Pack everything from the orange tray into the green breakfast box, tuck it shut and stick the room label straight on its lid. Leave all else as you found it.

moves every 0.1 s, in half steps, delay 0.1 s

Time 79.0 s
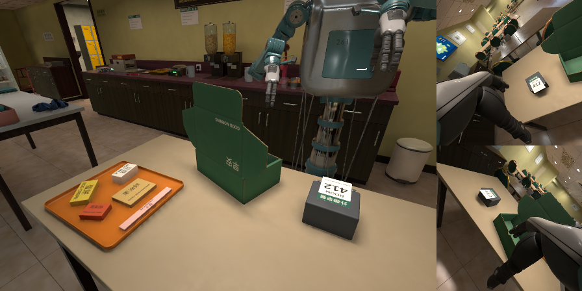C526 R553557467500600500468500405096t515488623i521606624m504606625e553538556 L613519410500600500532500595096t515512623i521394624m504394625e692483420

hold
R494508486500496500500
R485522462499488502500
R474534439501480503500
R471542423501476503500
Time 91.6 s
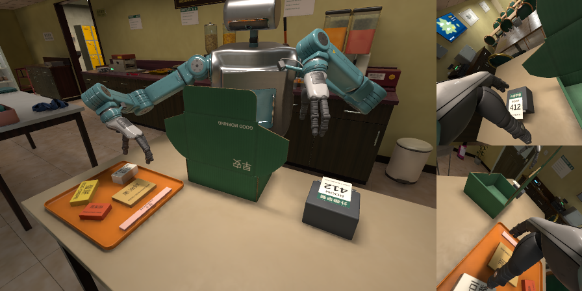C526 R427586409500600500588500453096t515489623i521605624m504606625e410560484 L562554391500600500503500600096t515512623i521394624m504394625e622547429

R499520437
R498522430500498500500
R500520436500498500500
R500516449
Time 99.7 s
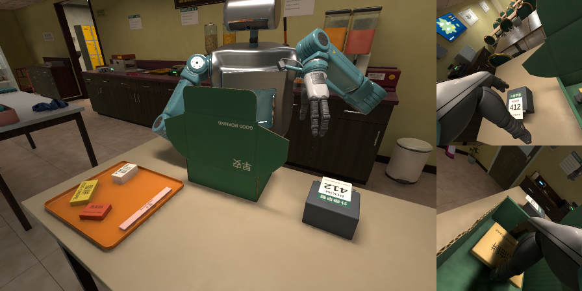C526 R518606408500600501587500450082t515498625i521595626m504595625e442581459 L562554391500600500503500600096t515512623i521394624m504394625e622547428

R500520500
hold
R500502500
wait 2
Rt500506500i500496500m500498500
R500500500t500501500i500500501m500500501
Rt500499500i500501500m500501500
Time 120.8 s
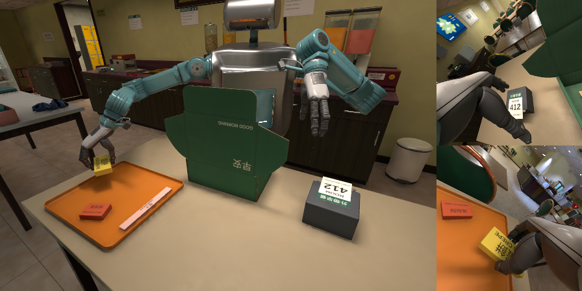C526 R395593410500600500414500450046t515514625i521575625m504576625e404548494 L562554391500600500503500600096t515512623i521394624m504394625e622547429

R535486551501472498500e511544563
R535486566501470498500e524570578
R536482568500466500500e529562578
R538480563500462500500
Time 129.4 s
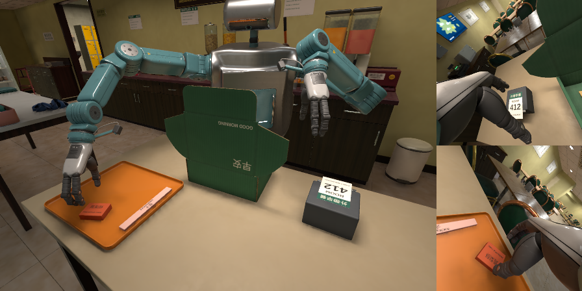C526 R405592369500600500493500400065t515507625i521587625m504587625e417512457 L562554391500600500503500600096t515512623i521394624m504394625e622547429

R500546496
R499564497
R499564497
R501554498
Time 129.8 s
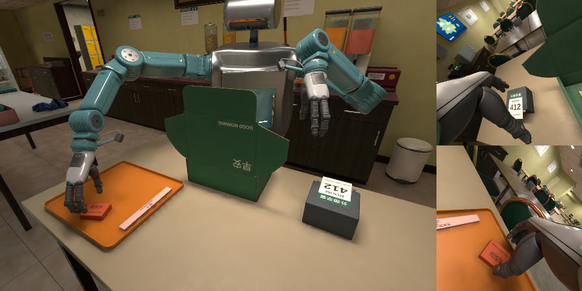C526 R405600369500600500493500400065t515507625i521587625m504587625e417518455 L562554391500600500503500600096t515512623i521394624m504394625e622547429

R501540498e514516480
R500522500e514500485
hold
hold
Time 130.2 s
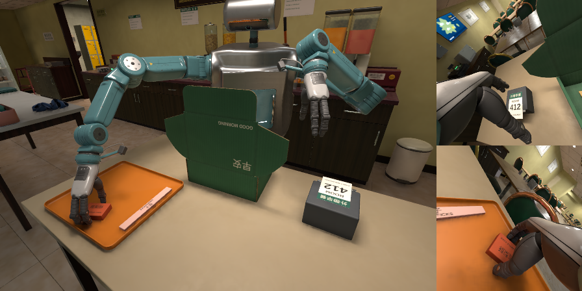C526 R405609369500600500493500400065t515507625i521587625m504587625e419522451 L562554391500600500503500600096t515512623i521394624m504394625e622547428

R500502500
hold
hold
Rt500504500i500495500m500495500
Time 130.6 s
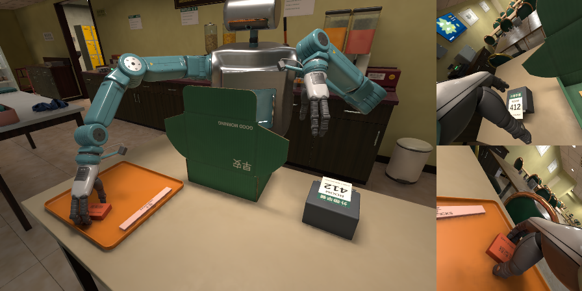C526 R405609369500600500493500400065t515507625i521587625m504587625e420522451 L562554391500600500503500600096t515512623i521394624m504394625e622547429

hold
Ri500495500m500495500
Rt500503500i500495500m500495500
Rt500503500i500495500m500495500
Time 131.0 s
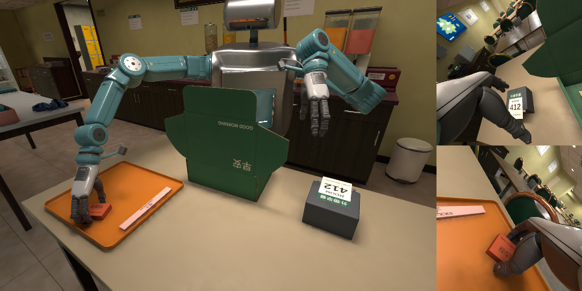C526 R405609369500600500493500400056t515510625i521581625m504582625e420522451 L562554391500600500503500600096t515512623i521394624m504394625e622547429

Rt500503500i500495500m500495500
Rt500504500i500495500m500495500
Rt500499500i500495500m500495500
Rt500501500i500499500m500499500
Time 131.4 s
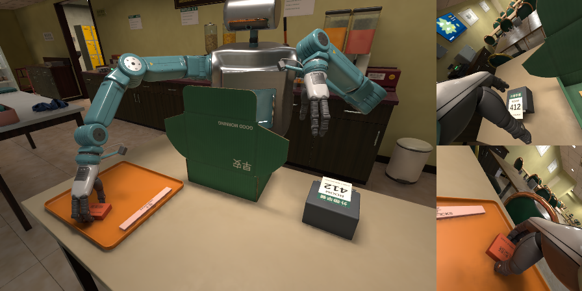C526 R405609369500600500493500400049t515512625i521576625m504576626e420522451 L562554391500600500503500600096t515512623i521394624m504394625e622547429

Rt500507499i500498499m500499499
Rt501513498i500496499m500499499
Rt501513498i500494499m500497499
R500490500t500512499i500491499m500494499
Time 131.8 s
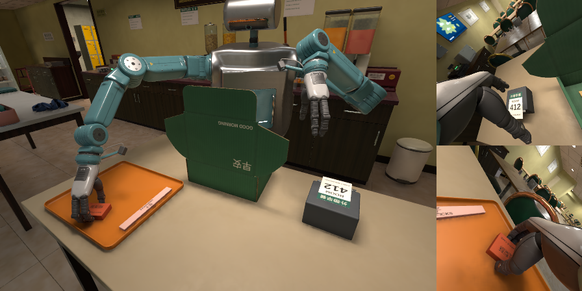C526 R405609369500600500493500400046t516515624i521576625m504576625e420522451 L562554391500600500503500600096t515512623i521394624m504394625e622547429

R500470500
R500454500
R499446502t501512499
R499454502
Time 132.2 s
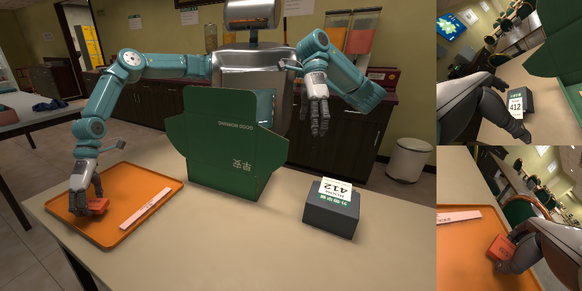C526 R405602369500600500493500400044t515515624i521574625m504574625e419518452 L562554391500600500503500600096t515512623i521394624m504394625e622547429

R500474500
R500492500
hold
hold
hold
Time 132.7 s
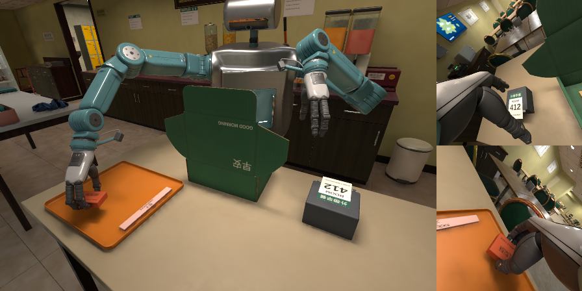C526 R405597369500600500493500400043t515515624i521574625m504574625e419514454 L562554391500600500503500600096t515512623i521394624m504394625e622547429

R517484524500492500500
R535466552500484500500
R547454576500478500500
R551452587500474500500
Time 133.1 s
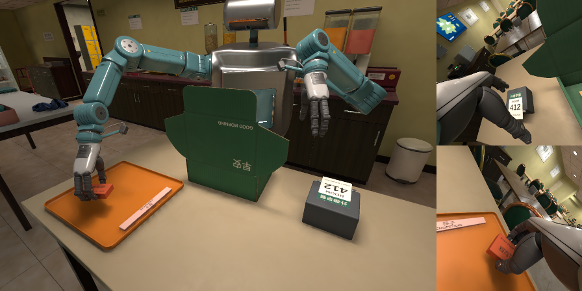C526 R409593375500600500500500400043t515515624i521573625m504574625e417509458 L562554391500600500503500600096t515512623i521394624m504394625e622547429

R553456592502470501500e478446583
R553462597503470499500e480456586
R550470602503470499500e480470591
R549474606503468499500e480482597
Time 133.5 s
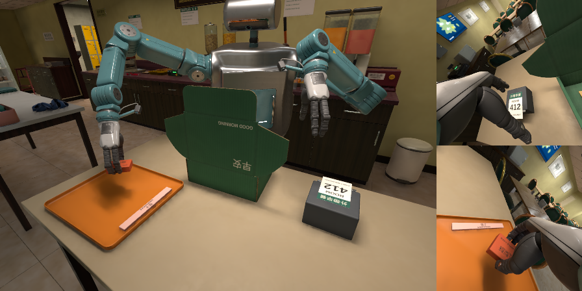C526 R420584395500600499520499402043t515516625i521573625m504574625e412497475 L562554391500600500503500600096t515512623i521394624m504394625e622547429

R546482607503468499500e481492598
R545488609503468499500e487498596
R546494607503468499500e493498592
R551496605502466501500e499498584
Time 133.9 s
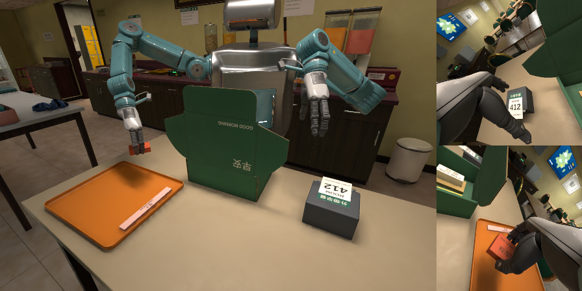C526 R430580417500600500541500409043t515516625i521573625m504574625e409494495 L562554391500600500503500600096t515512623i521394624m504394625e622547429

R566496592500464500500e505496563
R583498576503462499500e508492535
R599500544503464499500
R607502512502466501500
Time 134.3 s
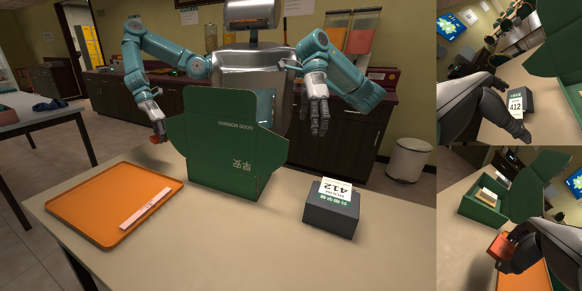C526 R445580434500600500563500423043t515516625i521573625m504574625e410493508 L562554391500600500503500600096t515512623i521394624m504394625e622547429

R611502487502468501500e506484410
R610502471501472498500e520478385
R610504462501474498500e537474373
R612506461501474498500
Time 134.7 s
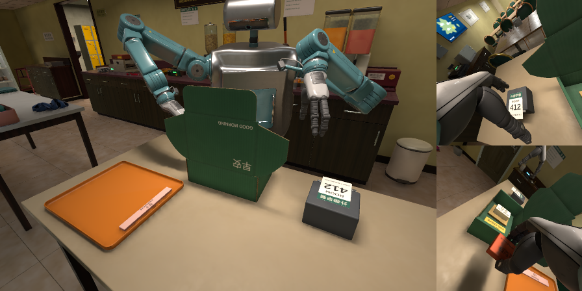C526 R468580431499600500578501438043t515516625i521573625m504574625e412488492 L562554391500600500503500600096t515512623i521394624m504394625e622546429

R613504459499474497500
R605504462499476497500
R575510474499484497500
R538518485
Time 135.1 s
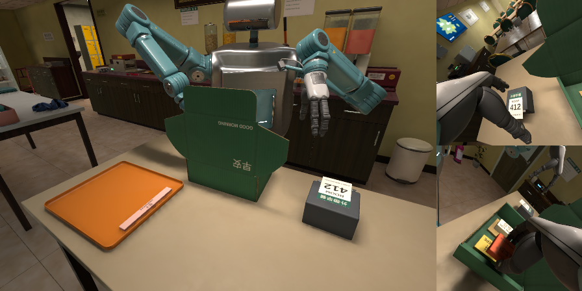C526 R490581424499600501588501453043t515516625i521573625m504574625e424485467 L562554391500600500503500600096t515512623i521394624m504394625e622547428

R518520491
R515520492498498499500
R515522492
R515522492
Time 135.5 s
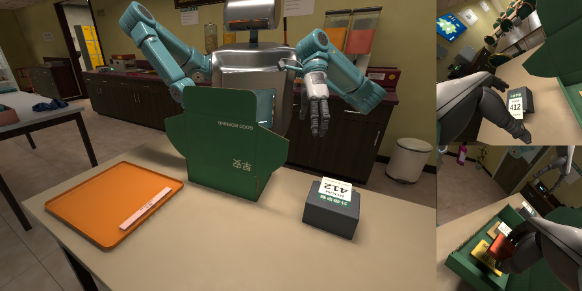C526 R494586422500600500589500455043t515516625i521573625m504574625e431484458 L562554391500600500503500600096t515512623i521394624m504394625e622547428

R512522493
R506530496e508520475
R499540497500502500500e494534475
R496550500500504500500e491542473
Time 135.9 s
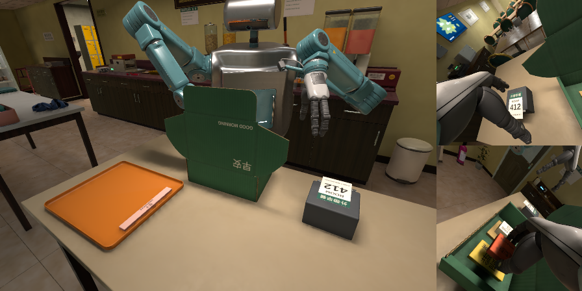C526 R496591421500600500589500455043t515516625i521573625m504574625e437485452 L562554391500600500503500600096t515512623i521394624m504394625e622547428

R494554499499504502500e496544471
R498548499e499540475
R500540500498502499500e499534479
R500528500
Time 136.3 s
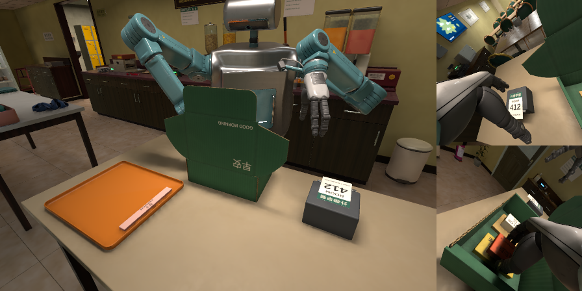C526 R496601420500600500588500453043t515516625i521573625m504574625e436493447 L562554391500600500503500600096t515512623i521394624m504394625e622547429

R500512500500500500500
hold
R500498500
hold
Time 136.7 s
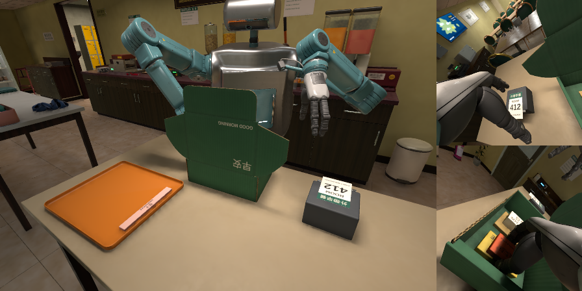C526 R496604420500600500588500452043t515516625i521573625m504574625e436496445 L562554391500600500503500600096t515512623i521394624m504394625e622547429

Rt500507499i500496499m500498499
Rt500501500i500499500m500499500
R500498500t500499500i500501500m500501500
R500496500t500499500i500502500m500502500
R500486500t500499500i500502500m500502500
R500460500500498500500t500498500i500502500m500503500
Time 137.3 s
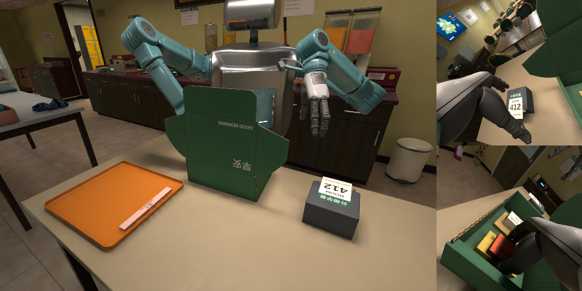C526 R496603420500600500588500452046t515514625i521575625m504575625e436496445 L562554391500600500503500600096t515512623i521394624m504394625e622547429

R500430500500492500500t500493500i500508500m500508500
R496406498500480500500t500494500i500508500m500508500
R480408499500476500500t500497500i500506500e447476572
R444434510500482500500e413514587
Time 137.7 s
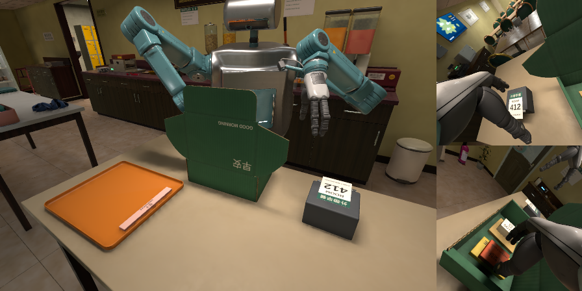C526 R495590420500600500591500459059t515508625i521582625m504582625e434487453 L562554391500600500503500600096t515512623i521394624m504394625e622547429

R410464521502492501500t500501500
R397486530
R393496532
R393500532e440548604
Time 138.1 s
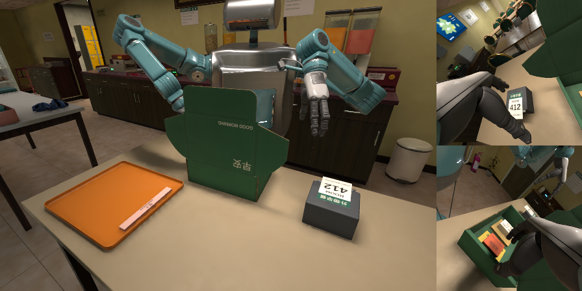C526 R480580424500600500594500466061t515508625i521584625m504584625e416493473 L562554391500600500503500600096t515512623i521394624m504394625e622547428

R393502532e455544601
R395502533499502502500e473530592
R396502532e488512579
R393502528502502501500e500494560
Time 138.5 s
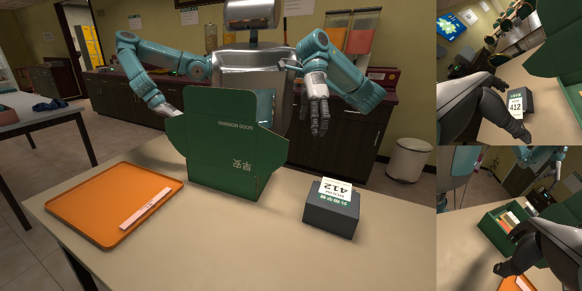C526 R458580431501600500594499466061t515509625i521584625m504584625e405503494 L562554391500600500503500600096t515512623i521394624m504394625e622547429

R395504509502506501500
R412512471502512501500
R438516441501514503500
R469516436501510503500
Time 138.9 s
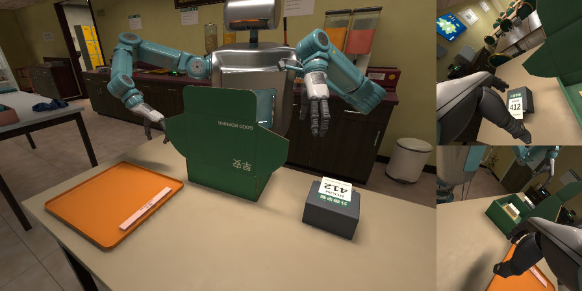C526 R438581432501600500593499462061t515509625i521584625m504584625e404505502 L562554391500600500503500600096t515512623i521394624m504394625e622547428

R492512443499506502500e485580471
R499510451500508500500e486626484
R498510450500510500500e500672482 L500500500
R503514435499508502500e522676451
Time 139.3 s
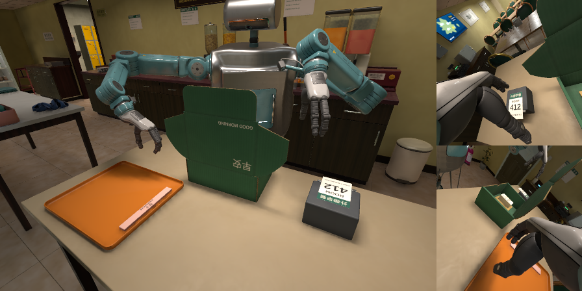C526 R434584420501600501590500456061t515509625i521584625m504584625e401524496 L562554391500600500503500600096t515512623i521394624m504394625e622547428

R507516421499508502500e539634425
R515516409499506502500
R519516400
R522518395
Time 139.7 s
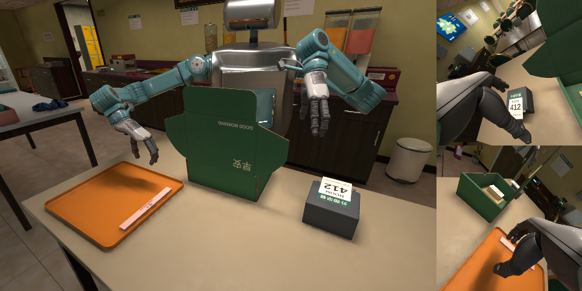C526 R435587404501600500587500451061t515509625i521584625m504584625e408552482 L562554391500600500503500600096t515512623i521394624m504394625e622546429

R524516392
R525514399
R521512415497498501500
R515510438
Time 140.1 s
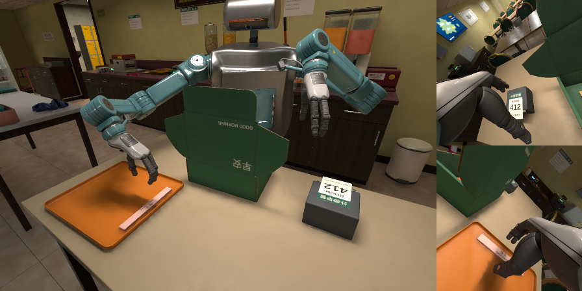C526 R440590383501600501587500451061t515509625i521584625m504584625e420557460 L562554391500600500503500600096t515512623i521394624m504394625e622547429

R506506465
R501502485
hold
R500502500500500500500
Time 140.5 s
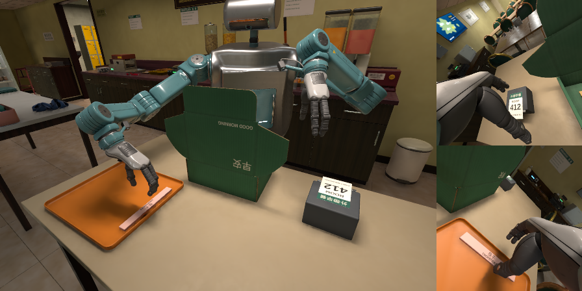C526 R442592374500600500588500452061t515509625i521584625m504584625e427555451 L562554391500600500503500600096t515512623i521394624m504394625e622547429

hold
hold
R484522510503500508500
R470546521508500515500
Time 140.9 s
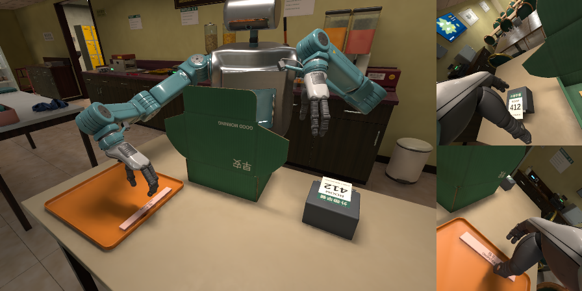C526 R442592374500600500588500452061t515509625i521584625m504584625e427555451 L562554391500600500503500600096t515512623i521394624m504394625e622547429

R469558523508500515500
R477554515505500512500
R487544509504500506500
R494532504
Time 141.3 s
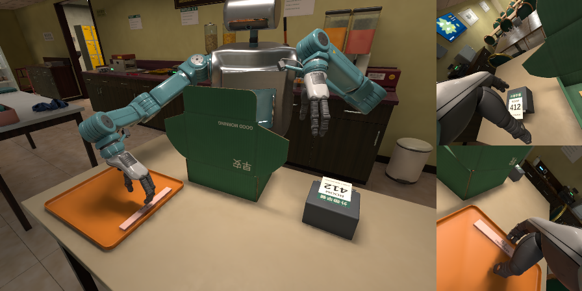C526 R436602378491599505587511452061t515509625i521584625m504585625e426557454 L562554391500600500503500600096t515512623i521394624m504394625e622547429

R491518505
R485508508
R478506514
R478506514
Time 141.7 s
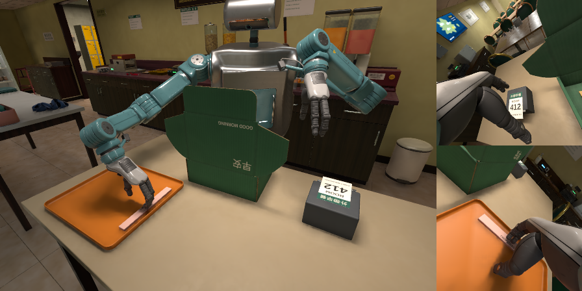C526 R434606379490599505587511452061t515509625i521585625m504585625e426558454 L562554391500600500503500600096t515512623i521394624m504394625e622547429

R478506514
R479504512
R488486507m501501501
R500464500500500500500
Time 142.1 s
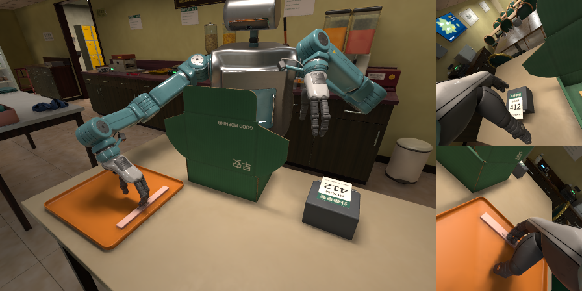C526 R430606381491599505587511452061t515509625i521585625m504585625e424558456 L562554391500600500503500600096t515512623i521394624m504394625e622547429

R520446487496500494500
R532444480495500488500m500499499
R536454477493500488500
R530464479495500488500
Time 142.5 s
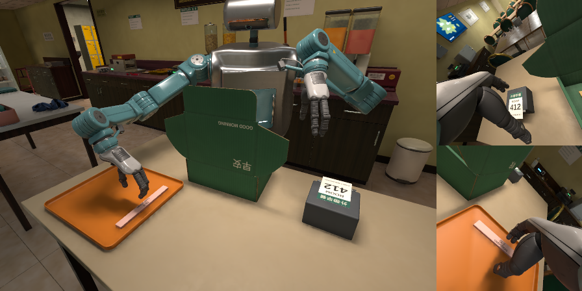C526 R433597379494600503587507452061t515509625i521585625m505585626e423556455 L562554391500600500503500600096t515512623i521394624m504394625e622547429

R520478487497500492500
R509492495497500496500
R503498499
hold
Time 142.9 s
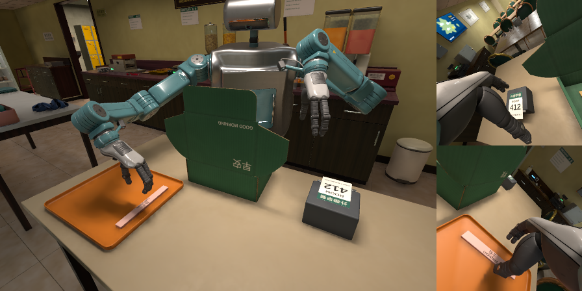C526 R437592376500600500588500452061t515509625i521585625m505584625e425555453 L562554391500600500503500600096t515512623i521394624m504394625e622547429

hold
hold
R500512500t500505500i500494500m500495500
R503524499t500511500i500488500m500489500
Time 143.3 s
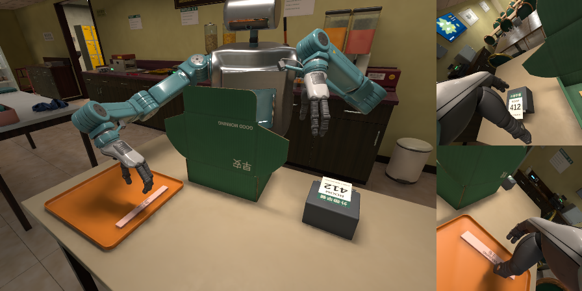C526 R437592376500600500588500452060t515509625i521584625m505584625e424555454 L562554391500600500503500600096t515512623i521394624m504394625e622547429

R503530499t500511500i500489500m499488500
R503528499t500509500i500495500m499495500
R503528499t500503500i500497500m500497500
R503530499t500499500i500499500m501500500
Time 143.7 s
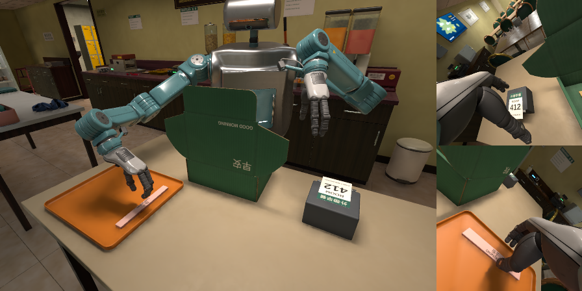C526 R438598376500600500588500452038t515520625i521573625m504573625e425557454 L562554391500600500503500600096t515512623i521394624m504394625e622547429

R501534498t500503499i500496500m500497500
R501538498t500502500i500499500m500499500
R503542499t500505499i500498500
R503540499t500500501i500501500
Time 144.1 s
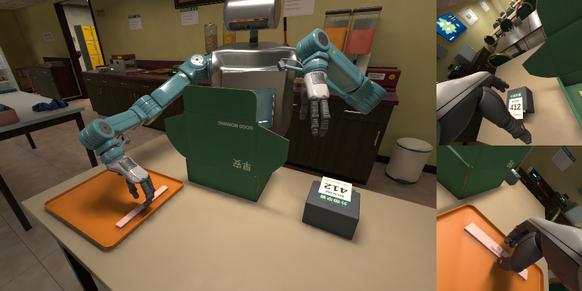C526 R438605376500600500588500452033t515522624i521570625m504571625e427560454 L562554391500600500503500600096t515512623i521394624m504394625e622547429

R500526500t500499500
hold
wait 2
Rt500502500i500498500m500498500
Rt500504500i500496500m500496500
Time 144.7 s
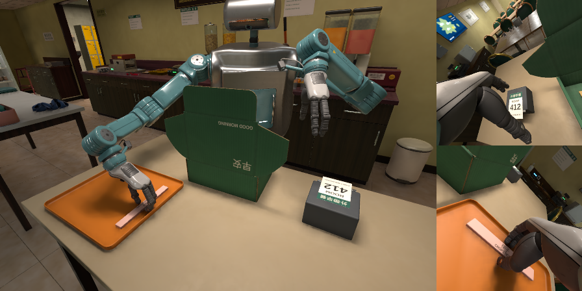C526 R438609376500600500588500452033t515523624i521571625m504572625e428561454 L562554391500600500503500600096t515512623i521394624m504394625e622547429

Rm500496500
Rt500504500i500495500m500496500
Rt500504500i500495500m500496500
Rt500504500i500495500m500496500
